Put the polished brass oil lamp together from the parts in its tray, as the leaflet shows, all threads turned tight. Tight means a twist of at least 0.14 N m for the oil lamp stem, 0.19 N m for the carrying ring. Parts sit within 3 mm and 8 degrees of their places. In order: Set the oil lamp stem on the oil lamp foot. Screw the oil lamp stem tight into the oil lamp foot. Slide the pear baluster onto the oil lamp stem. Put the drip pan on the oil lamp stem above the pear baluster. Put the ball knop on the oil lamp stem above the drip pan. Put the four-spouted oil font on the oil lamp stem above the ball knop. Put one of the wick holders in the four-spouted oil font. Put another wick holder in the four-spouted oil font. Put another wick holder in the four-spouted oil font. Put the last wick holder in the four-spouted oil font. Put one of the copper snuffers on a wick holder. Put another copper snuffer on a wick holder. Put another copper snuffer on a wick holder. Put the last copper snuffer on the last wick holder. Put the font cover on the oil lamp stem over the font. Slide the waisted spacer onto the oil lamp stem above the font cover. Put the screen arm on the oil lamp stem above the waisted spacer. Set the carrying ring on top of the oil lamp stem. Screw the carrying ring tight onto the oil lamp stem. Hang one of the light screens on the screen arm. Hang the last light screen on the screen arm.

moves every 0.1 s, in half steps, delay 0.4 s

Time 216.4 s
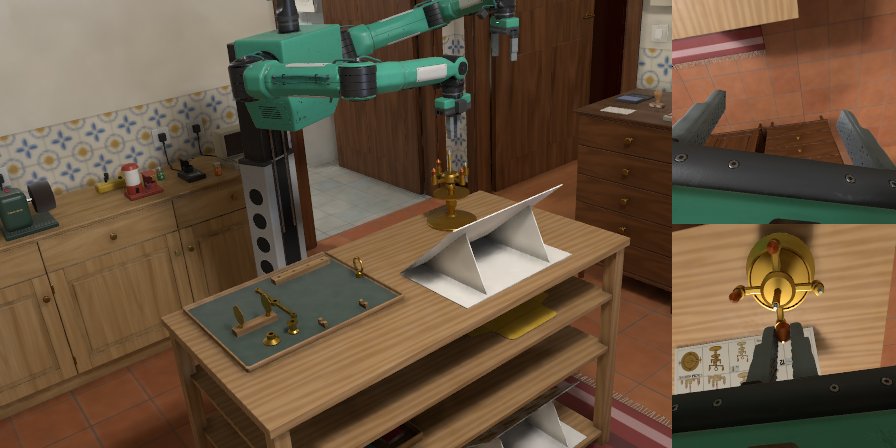C523 R583659755498600501582501557014e509591696 L636609815499600500472500596110e590577892

hold
R496500497
hold
hold
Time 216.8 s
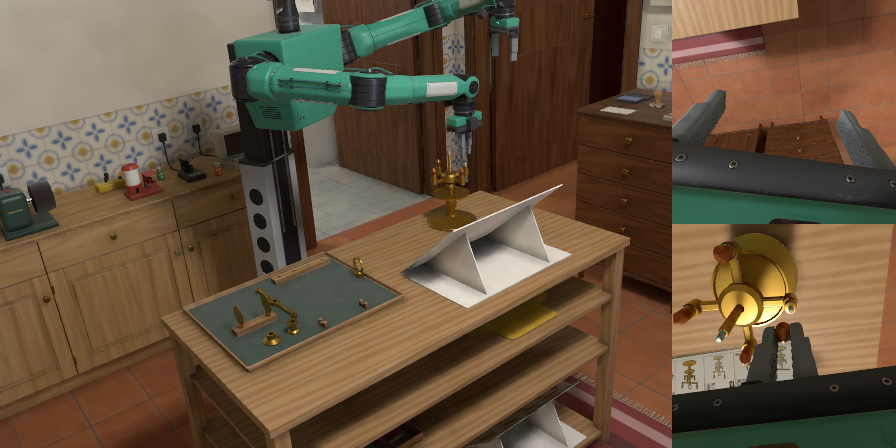C523 R591674759499600501582500557014e515601706 L636609815499600500472500596110e590577892

hold
R496498499
R494498499
hold
hold
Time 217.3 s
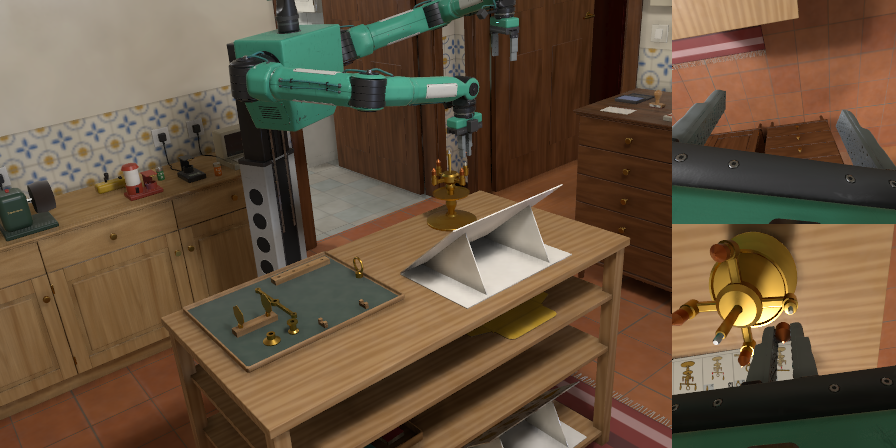C523 R591674759499600500582500557014e515602706 L636609815499600500472500596110e590577892

hold
R501508508
R506516517
R504522516
R501520506498500498500
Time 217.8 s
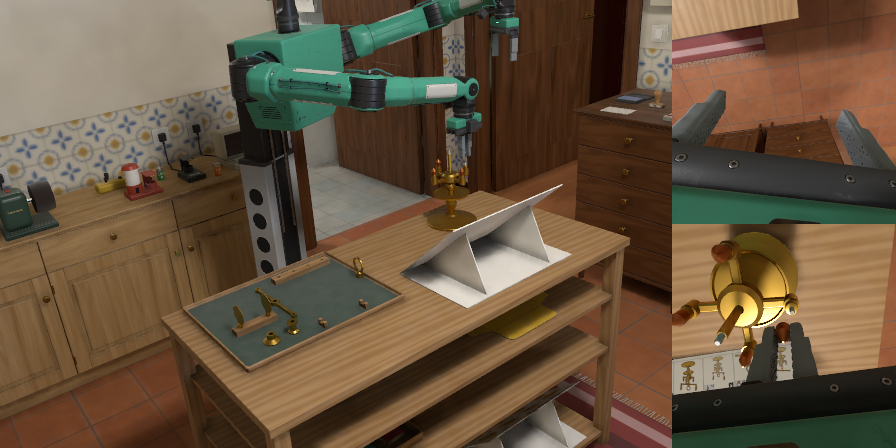C523 R590674759499600500582500557014e515602706 L636609815499600500472500596110e590577892

R496520499
R496516499
R496514501
R498512500
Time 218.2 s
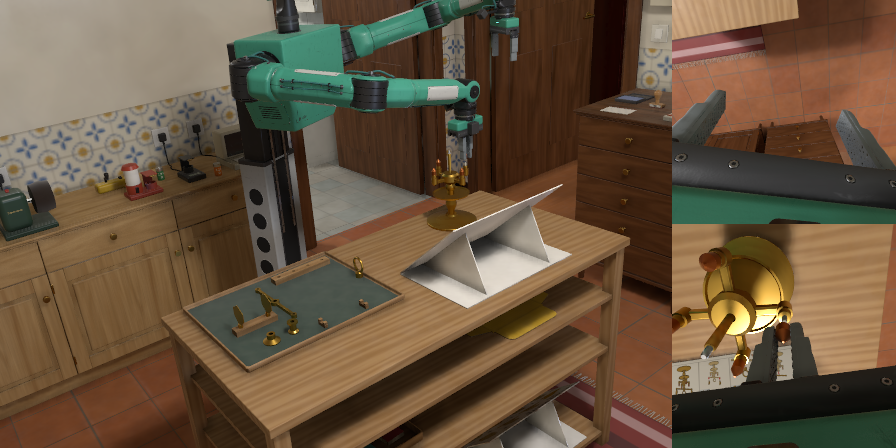C523 R592677761499600500582500557014e516603709 L636609815499600500472500596110e590577892

R498508500
hold
hold
R496498499
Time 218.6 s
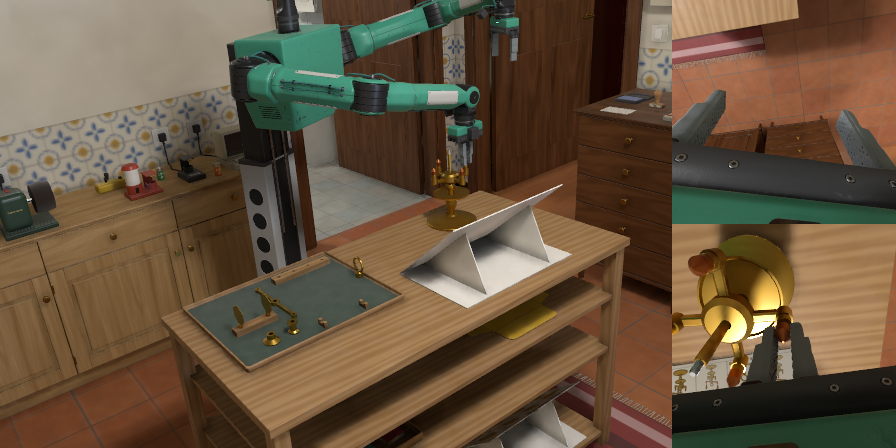C523 R592682761500600500582500557014e516606710 L636609815499600500472500596110e590577892

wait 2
R496498503500496500500
R495496505500490500500
R493496507500486500500
R493498505500486500500
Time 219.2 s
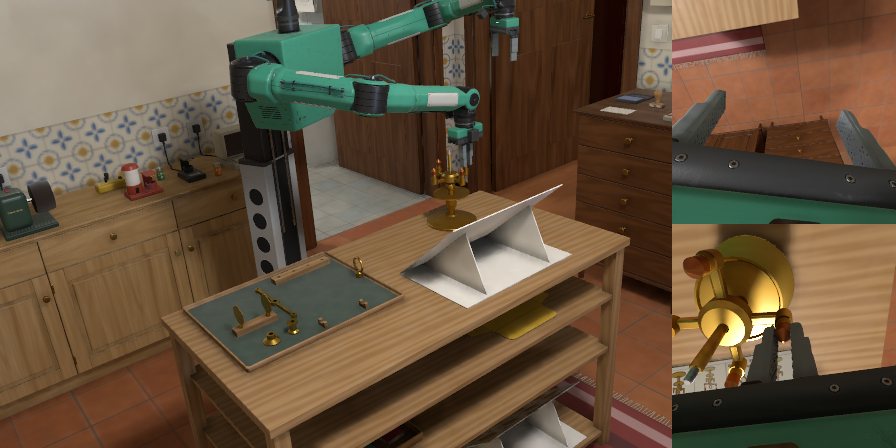C523 R592683761500600500582500557014e516606710 L636609815499600500472500596110e590577892

R493498505502488500500
R493498505502488500500
R495498505500492500500
hold
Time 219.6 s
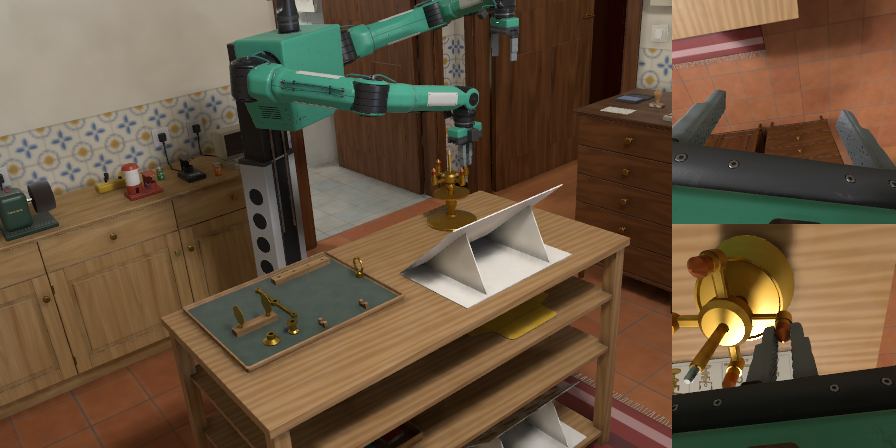C523 R591683762500600500579500562014e516606710 L636609815499600500472500596110e590577892

hold
hold
R498498498500500500522
hold
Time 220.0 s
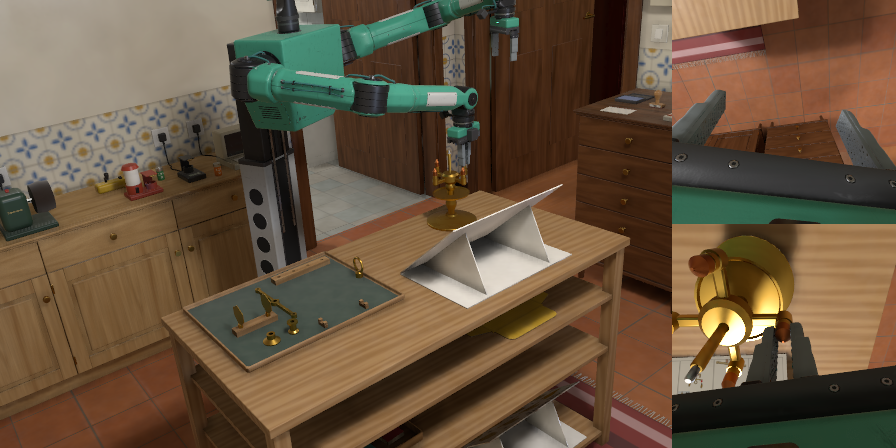C523 R591683763500600500573500568014e516606710 L636609815499600500472500596110e590577892

hold
R496498501
R496486501
R496468501
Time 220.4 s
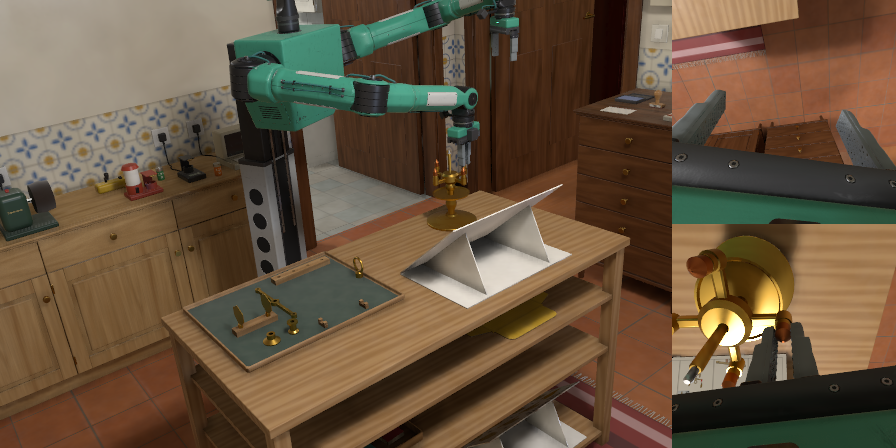C523 R591683763500600500573500568024e516606710 L636609815499600500472500596110e590577892

R494446497
R491428493500502498500
R479412479500504500500
R460400459500506500500
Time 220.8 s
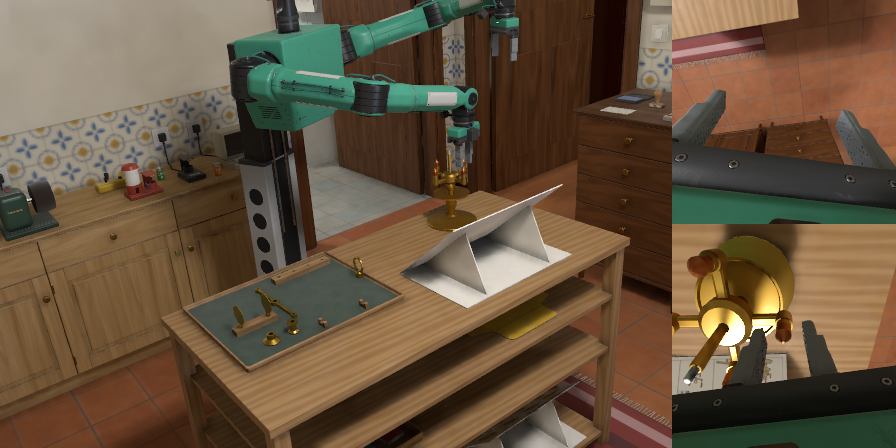C523 R591682763499600500573501568036e516606710 L636609815499600500472500596110e590577892

R444398441500508500500
R430406427500508500500
R420420418502508502500e433448418
R415430410500510502500e422456418
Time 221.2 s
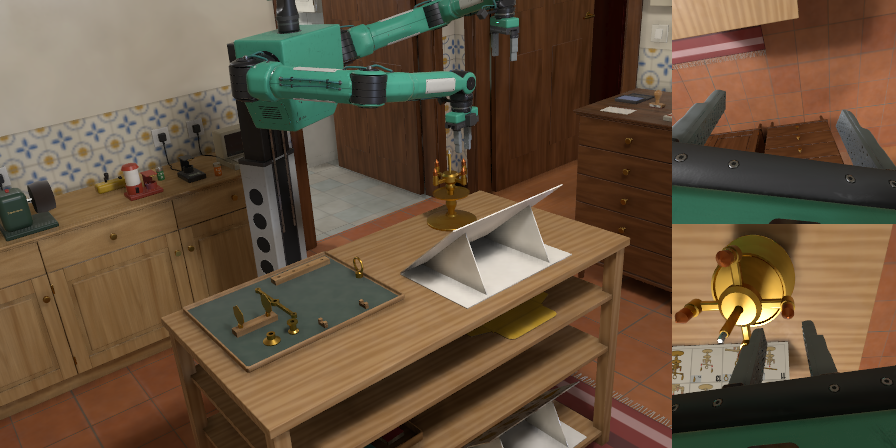C523 R589668761500600500574500567036e515598706 L636609815499600500472500596110e590577892

R413442407500510502500
R409452405500510502500
R406460402500510502500
R406468400500510502500
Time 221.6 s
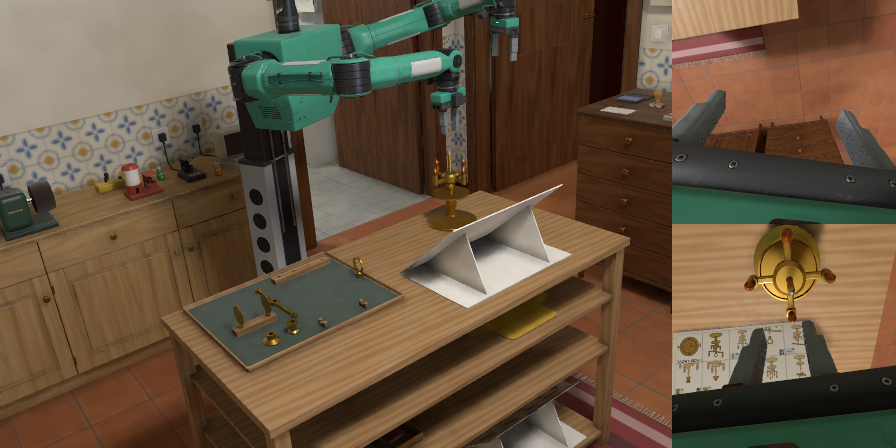C523 R576649747501600500578500563036e502586689 L636609815499600500472500596110e590577892

R406476400500510500500
R404482398500510500500e384494447
R403488396500510502500
R404494398500510502500
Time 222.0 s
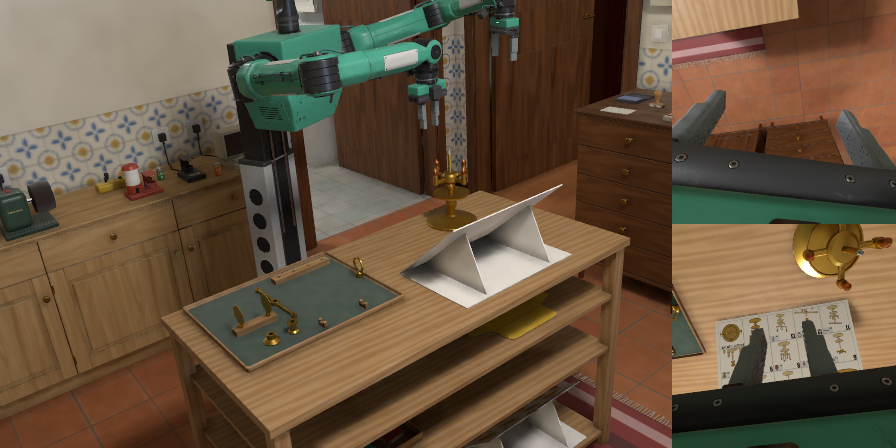C523 R558638727500600500582500557036e482580671 L636609815499600500472500596110e590577892

R403502396500512502500
R406504398500512500500
R406510398500512500500e377516488
R404516400500510502500e380516496
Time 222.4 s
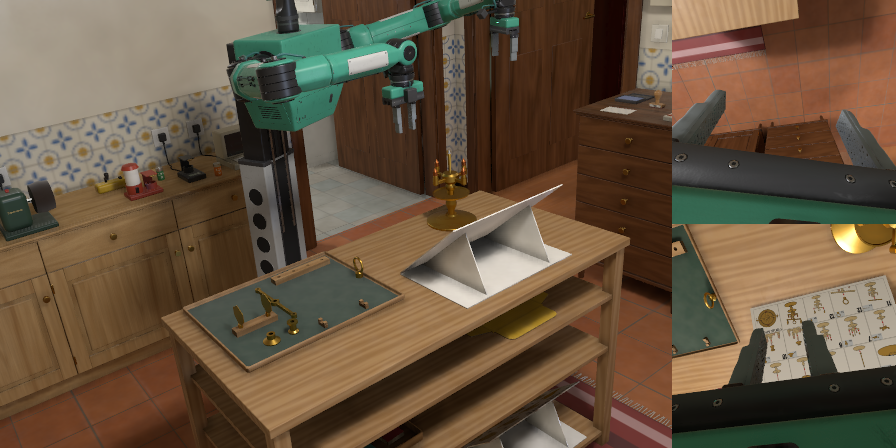C523 R538634705501600500586499551036e456579659 L636608815499600500472500596110e590577892

R406520402498510502500e394518504
R408524401498512502500
R410528401500512500500
R410534403500510500500
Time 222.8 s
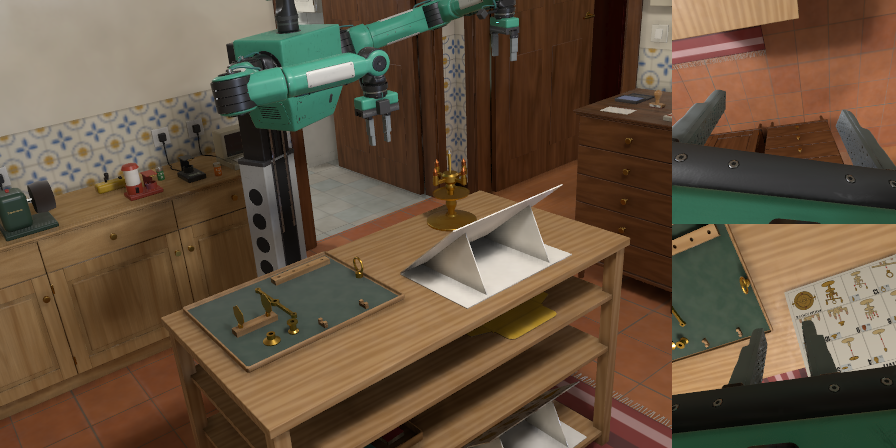C523 R518635683501600500590499543036e429583655 L636609815499600500472500596110e590577892

R408540403498510500500
R411544407498512500500
R413548409500512500500
R415554408500510500500
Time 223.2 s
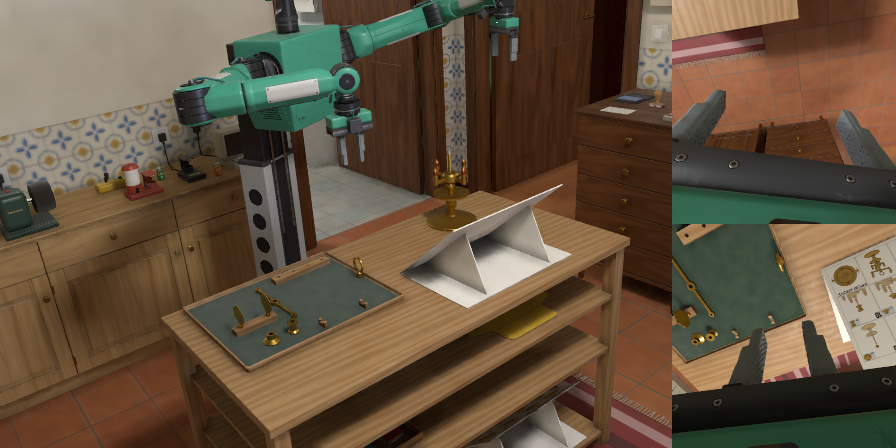C523 R499640662500600501593500536036e405588657 L636608815499600500472500596110e590577892

R417560410498510500500
R420566412498510500500
R422570418498510500500
R425576419498510500500
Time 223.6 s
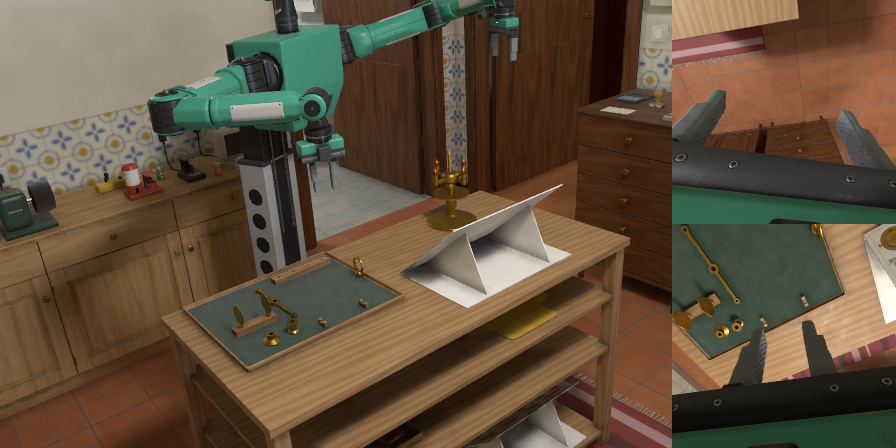C523 R480650642500600501596499528036e388593662 L636608814499600500472500596110e590577892

R429582423498510500500
R434590428498510500500e513504492
R441598433500508500500e526506484
R446606441498508500500e538512481
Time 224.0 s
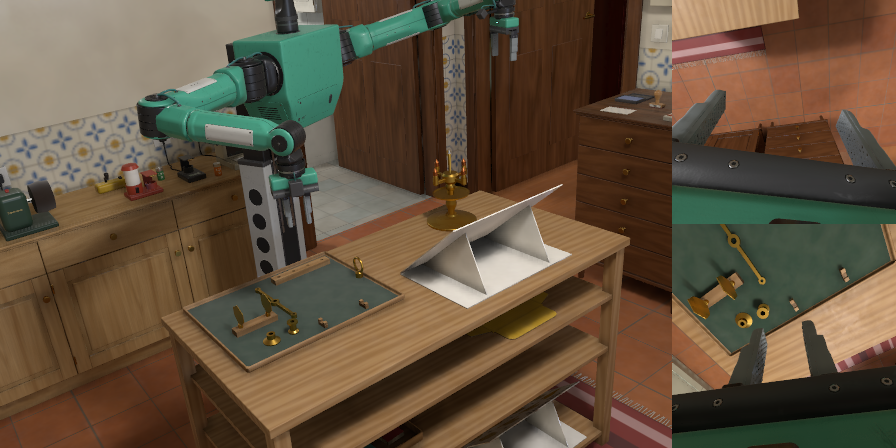C523 R463664623500600501598500521036e380595666 L636608814499600500472500596110e590577892

R455610450498508500500
R469610464498508498500
R481598478498506498500
R492576489498504500500
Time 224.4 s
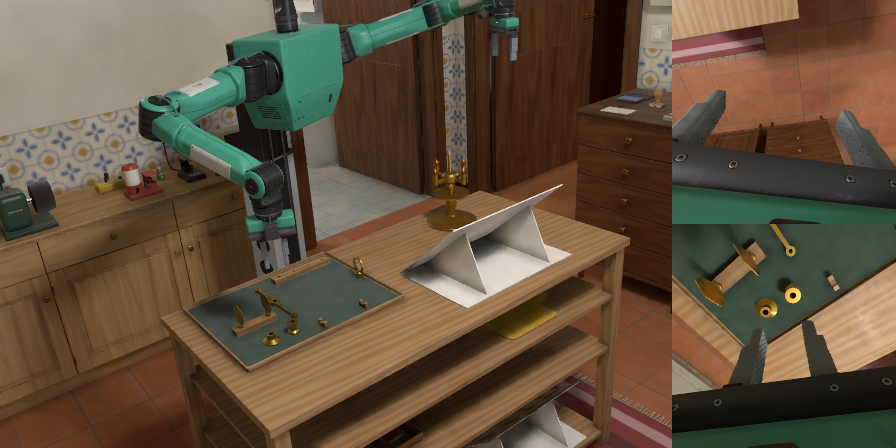C523 R448683607500600501599500514036e382596665 L636608814499600500472500596110e590577892

R500544498
R500518502
hold
R501496504
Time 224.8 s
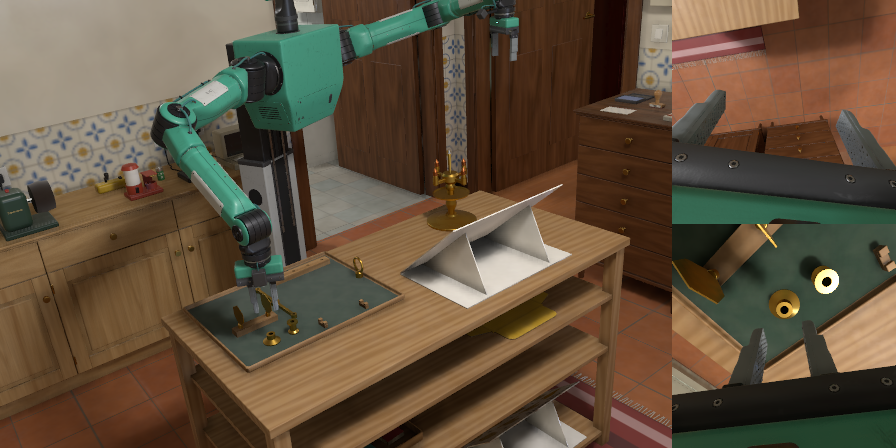C523 R440707598500600501600500509036e391602661 L636608814499600500472500596110e590577892

hold
R503508504
R503530506
R505544507
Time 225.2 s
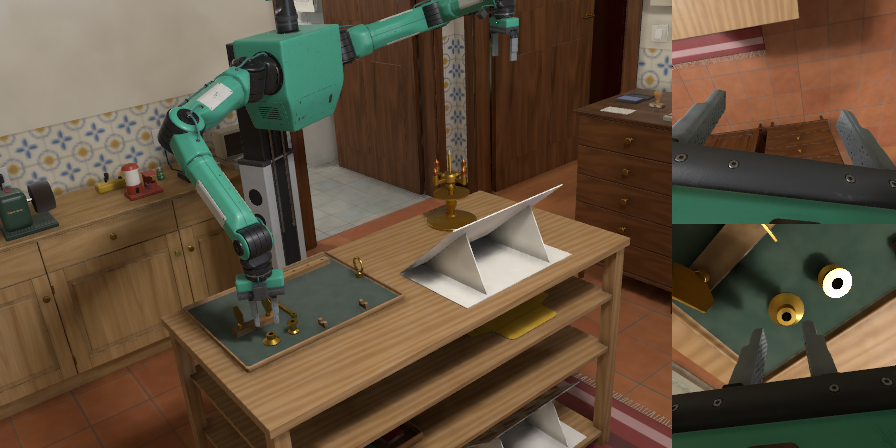C523 R439713597500600500600500508036e395604660 L636608814499600500472500596110e590577892

R505546505
R501534504
R498514502
hold
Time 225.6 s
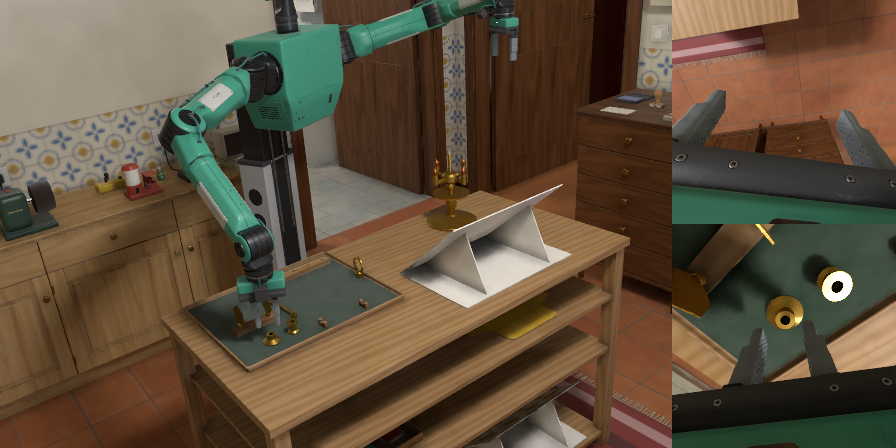C523 R440716598500600500600500508036e396605660 L636608814499600500472500596110e590577892

hold
hold
hold
R500498502
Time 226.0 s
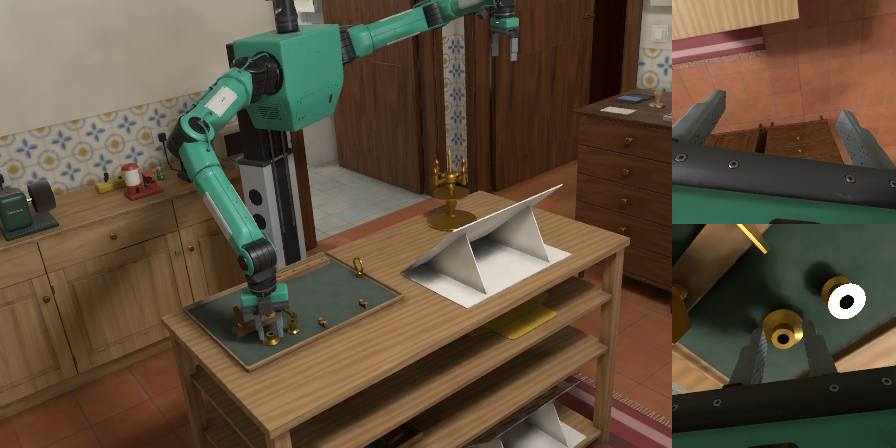C523 R440724598500600500600500508036e400609659 L636608814499600500472500596110e590577892

R503498504
R503496506
hold
hold
hold
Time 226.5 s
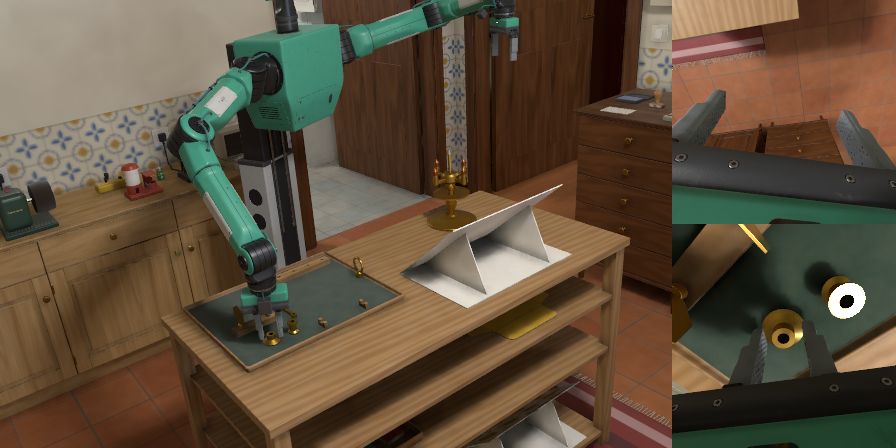C523 R440723598500600500600500508036e400609659 L636608814499600500472500596110e590577892

R498498500500502500464
hold
hold
hold
R501486504
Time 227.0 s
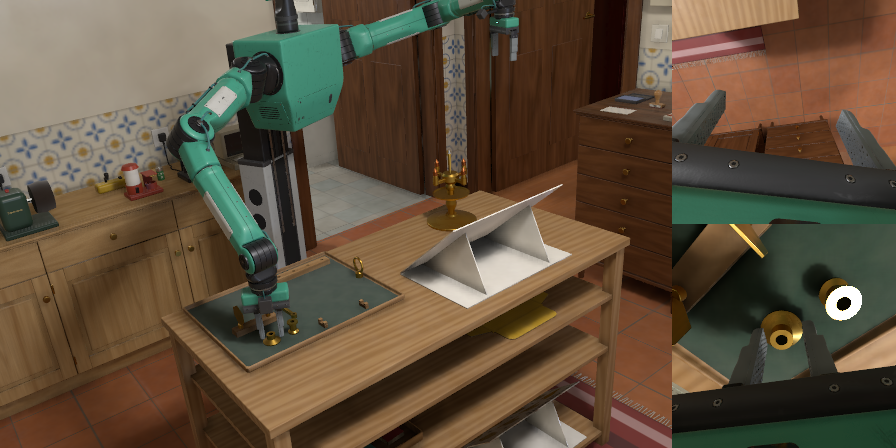C523 R441723599500600500600500508036e400609659 L636608814499600500472500596110e590577892

R503464506
R508436513e474464503
R524412531
R541402553
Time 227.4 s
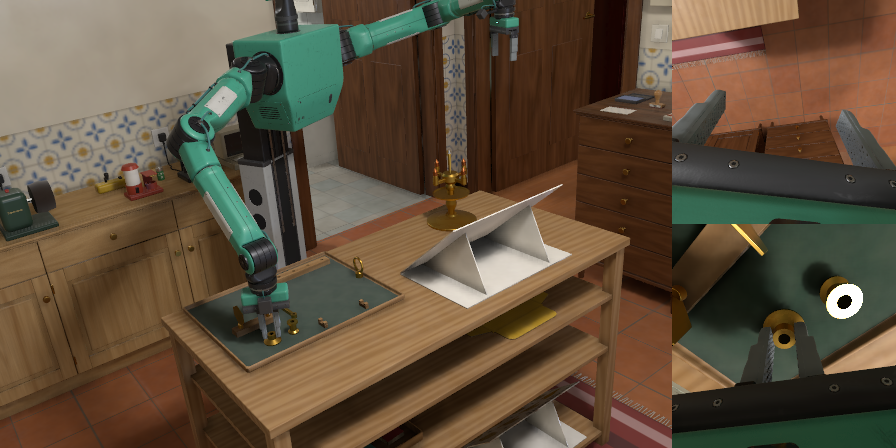C523 R441723599500600500600500508021e400609659 L636608814499600500472500596110e590577892

R558406571
R570418583
R577428591
R579438592
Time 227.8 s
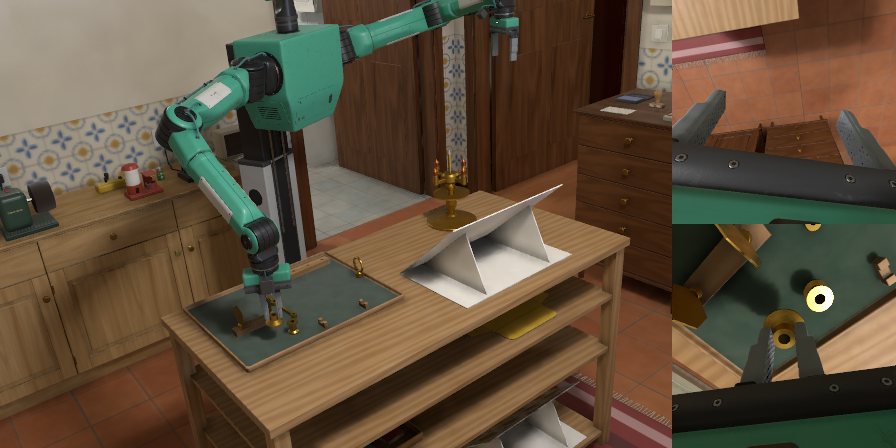C523 R444709603500600500600500508021e394602660 L636608814499600500472500596110e590577892

R581444594
R581448596
R582450598e536490483
R582456600
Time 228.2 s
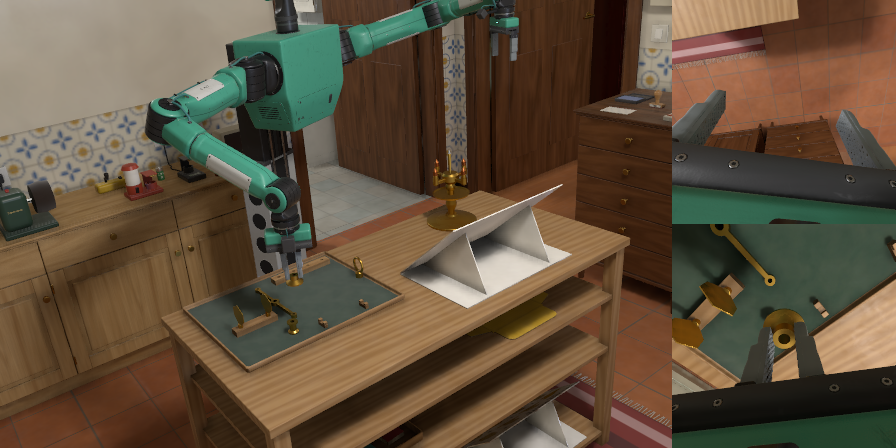C523 R459693620500600499600500507021e386598663 L636608814499600500472500596110e590577892

R586456599
R584460600502498500500
R584462600
R584464600e584492479
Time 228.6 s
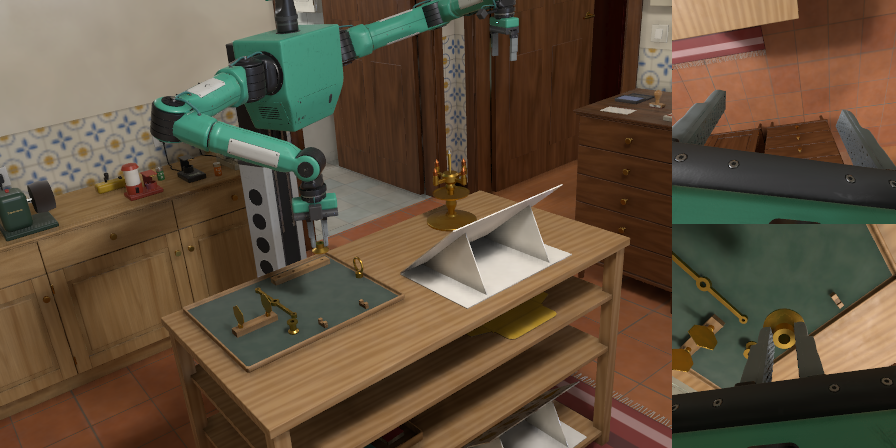C523 R477682640500600499600500507021e390596661 L636608814499600500472500596110e590577892

R584466600e596488481
R584466600e603488486
R584468600e610490491
R584470600e619492498
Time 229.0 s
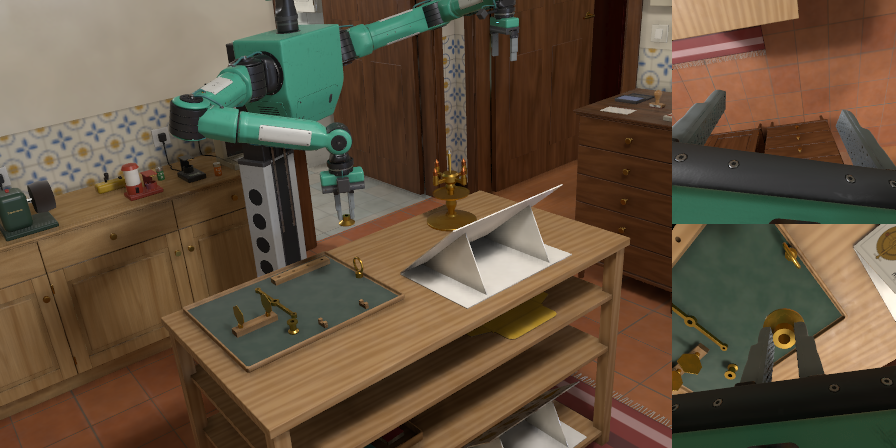C523 R495674661500600500600500508021e402596657 L636608814499600500472500596110e590577892

R584470600e622490506
R584472602e625490514
R584474602e624492522
R586472599e623490530
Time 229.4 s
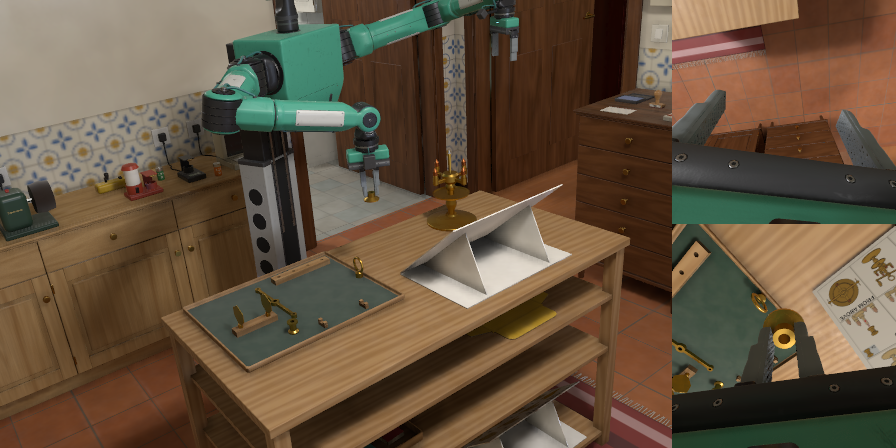C523 R513668682500600500600500508021e423593654 L636608814499600500472500596110e590577892

R586472599
R584476600
R582480600
R584480600
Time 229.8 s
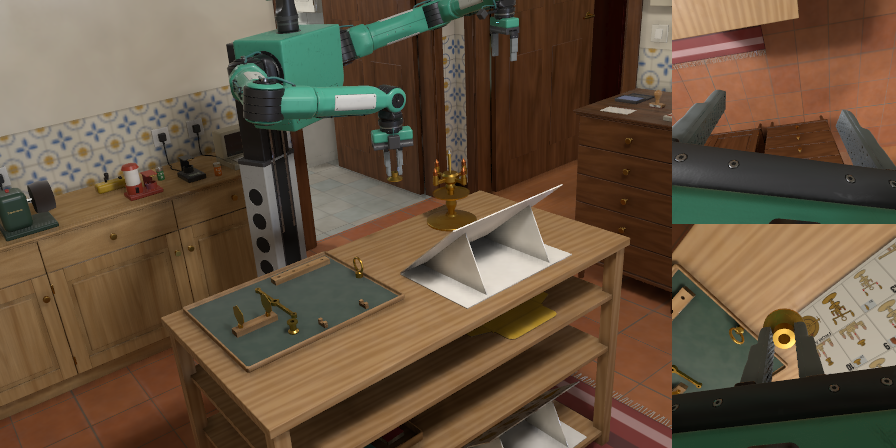C523 R532662703500600500600500508021e449591656 L636609815499600500472500596110e590577892

R584482598
R581486596e603494579
R579492594
R567498580
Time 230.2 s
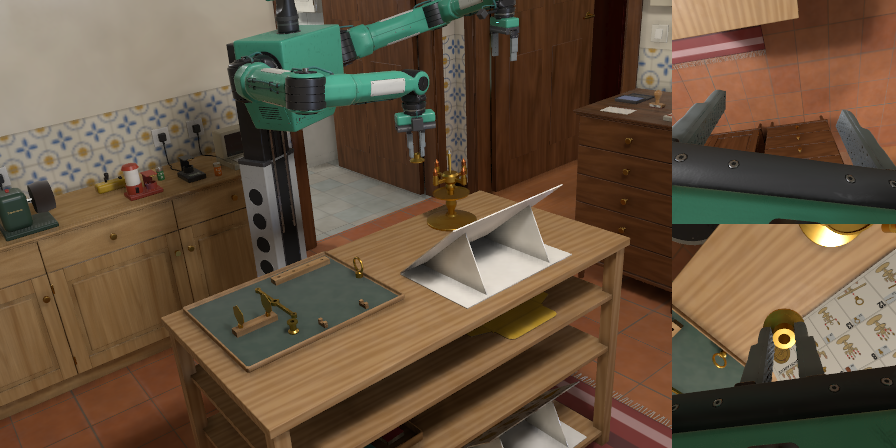C523 R551657724500600500600500508021e475589666 L636609815499600500472500596110e590577892

R548504556
R527506533
R510502511
hold
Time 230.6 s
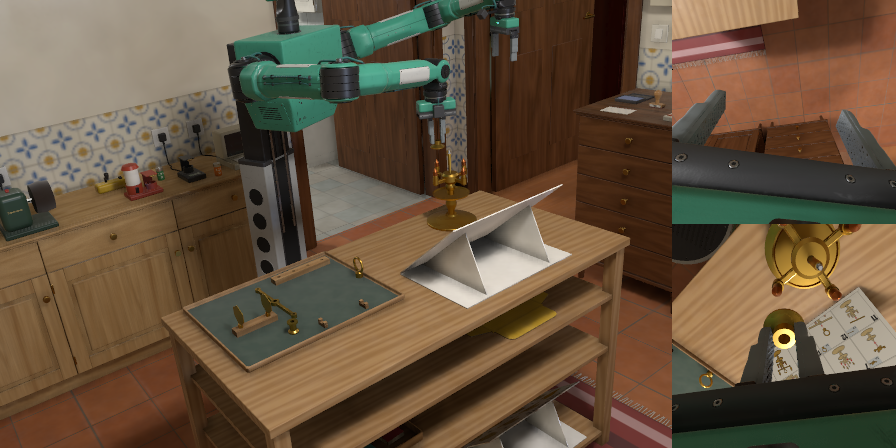C523 R569655745499600500600501508021e497588682 L636609815499600500472500596110e590577892

hold
hold
R496498501
R498498502
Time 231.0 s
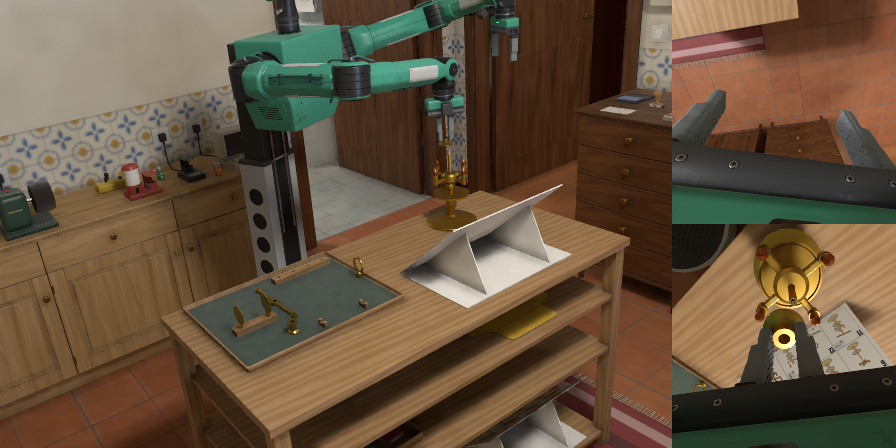C523 R575657751500600500600500508021e504589690 L636609815499600500472500596110e590577892

R506504511
R515514522
R513522522
R508526513
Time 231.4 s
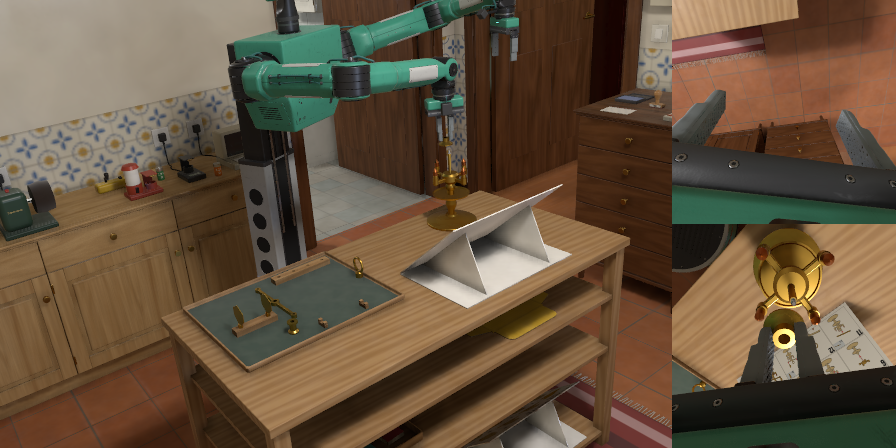C523 R575657751500600500600500508021e504589690 L636609815499600500472500596110e590577892

R501526504
R496524499
R496522499
R496526499
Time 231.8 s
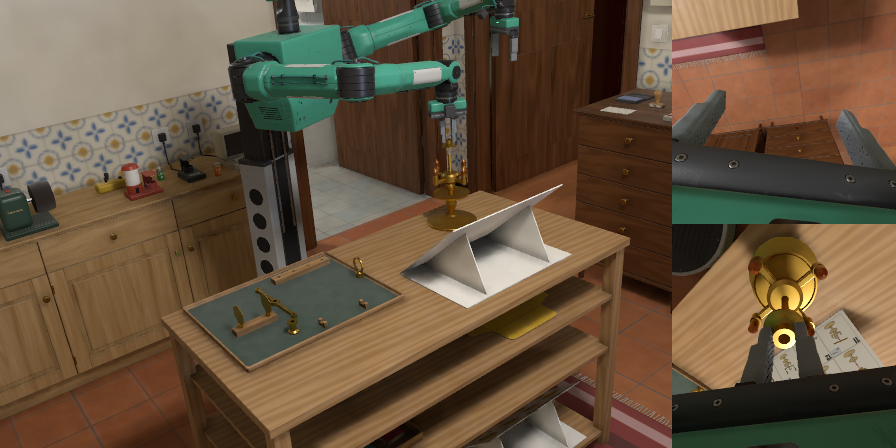C523 R578660755500600500600500508021e507591694 L636609815499600500472500596110e590577892

R498540500
R498554500
R498558498
R496554499
